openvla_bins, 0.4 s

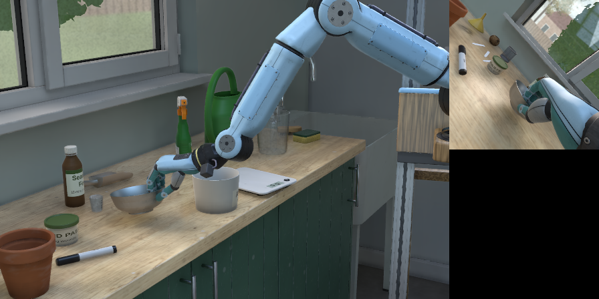R -162 114 1568, -39 81 44, -90 -44 3, 0, tips 18 46 122, 20 62 125, 3 54 125, -12 52 121, -28 55 109. Camera 594, -2 -97 -26

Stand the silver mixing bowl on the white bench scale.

135 95 128 128 128 128 0 127 127 128 128 128 128 128 128 128 127 129 128 128 128 128
